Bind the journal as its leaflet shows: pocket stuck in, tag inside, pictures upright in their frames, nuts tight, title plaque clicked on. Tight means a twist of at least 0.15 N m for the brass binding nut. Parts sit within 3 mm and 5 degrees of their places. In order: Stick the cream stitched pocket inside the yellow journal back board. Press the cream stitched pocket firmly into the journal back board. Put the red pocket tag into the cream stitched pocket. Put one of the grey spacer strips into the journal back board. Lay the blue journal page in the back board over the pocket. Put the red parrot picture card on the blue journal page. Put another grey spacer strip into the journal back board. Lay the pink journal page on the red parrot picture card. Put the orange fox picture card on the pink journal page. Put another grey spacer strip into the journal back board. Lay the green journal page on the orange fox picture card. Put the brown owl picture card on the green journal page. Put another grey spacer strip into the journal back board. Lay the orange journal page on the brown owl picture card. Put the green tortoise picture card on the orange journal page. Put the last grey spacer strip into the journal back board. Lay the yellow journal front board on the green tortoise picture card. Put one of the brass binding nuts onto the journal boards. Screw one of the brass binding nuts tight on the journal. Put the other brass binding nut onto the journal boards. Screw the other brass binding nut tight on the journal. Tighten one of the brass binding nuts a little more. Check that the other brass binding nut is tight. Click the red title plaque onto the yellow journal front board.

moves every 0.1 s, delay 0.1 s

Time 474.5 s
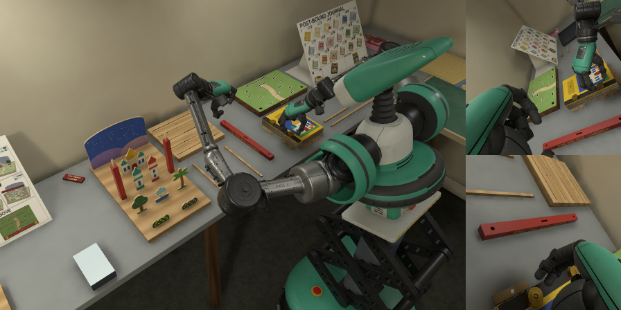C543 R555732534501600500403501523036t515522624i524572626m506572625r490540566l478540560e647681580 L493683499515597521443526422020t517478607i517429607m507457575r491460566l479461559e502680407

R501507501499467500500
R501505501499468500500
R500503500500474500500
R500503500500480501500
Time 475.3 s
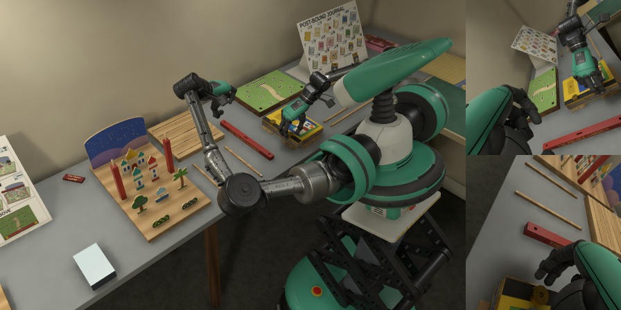C543 R555736534500600500408500460035t515522624i524572626m506572625r490540566l478540560e653687581 L493683499515597521443526422020t517478607i517429607m507457575r491460566l479461559e502681407

R501500500t500504501i500493500m500494500
R501499500t500510501i500487500m500489500
R501500500t500511500i500488500m500488500
Rm500494500
Rt500506499i500498499m500501499
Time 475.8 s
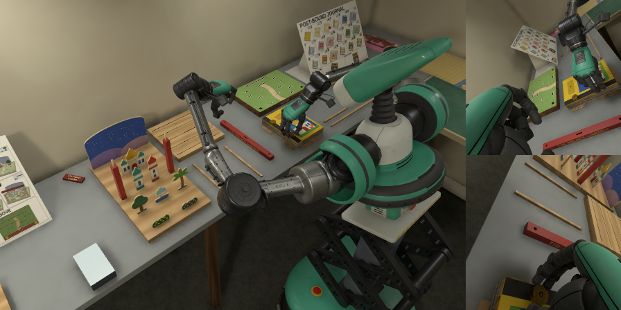C543 R555735534500600500408500460019t515529625i524562626m506565626r490540566l478540560e653687581 L493683499515597521443526422020t517478607i517429607m507457575r491460566l479461559e502681407

Rt501511497i499493498m500494497r500500499l501500499
R501501500500506500500t502521492i498488495m499488495r500500497l501500497
R500501500500514500500t503527489i497484494m499483493
R500501500500527500500r500500497l501500497
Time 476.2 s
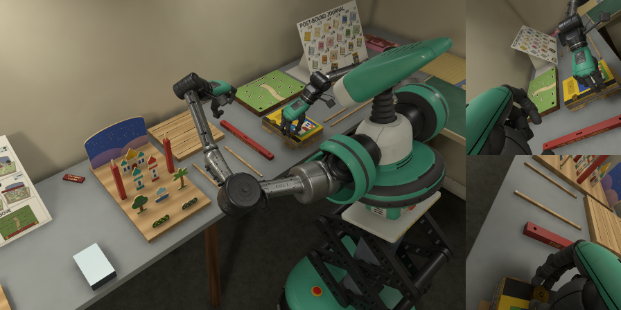C543 R555736534500600500407500462015t516532624i525560626m506565625r490540565l479540558e653687581 L493683499515597521443526422020t517478607i517429607m507457575r491460566l479461559e502681407

R499501501500537500500t502526489m500482493r500500497e493490499
R499501502500544500500m499482492r500500497l500500498
R499501503500546500500i497492497m499483493r500500497l500500498
R499502503501546500500t505522491i498496499r500500497l500500498e465493496
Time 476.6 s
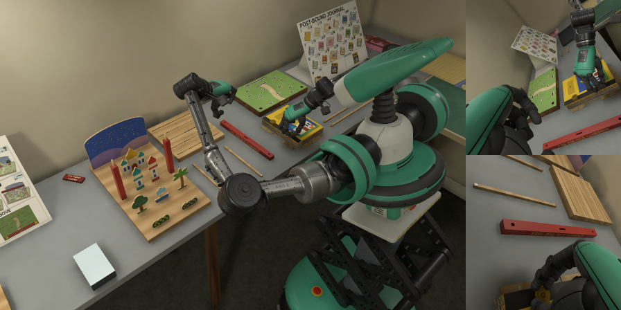C543 R555735533500600500400500506009t513535623i524553623m507566626r490540561l479540555e650684580 L493682499515597521443526422020t517478607i517429607m507457575r491460566l479461559e502680407

R499503505501545500500t504515494i499497499m499483493l500501498
R500503506501539500500t506513495i500498499m498484493r500501497l500501498
R501503506501530499500t507512496i500500499m498484494l500501498
R502503505501518499500t507510496i500502500m499485494e483496495
